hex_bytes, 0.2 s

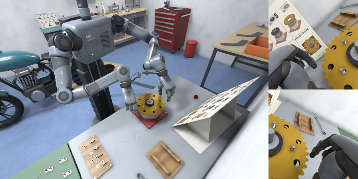R -42 567 484, 2 100 -1, 21 -1 -98, 34, tips 17 12 124, 27 81 125, 6 44 75, -13 40 66. L 163 559 566, 1 100 -1, -53 2 85, 33, tips 25 -13 124, 27 -81 125, 6 -44 75, -13 -40 67. Base. Camera 668, -4 66 75, 100 6 0

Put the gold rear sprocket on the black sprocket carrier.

7D88036CA8008008009DE80080080080080080080080080080080080073388A6BF7F47F784BA127A98077FF800800800800800800800800800800800800
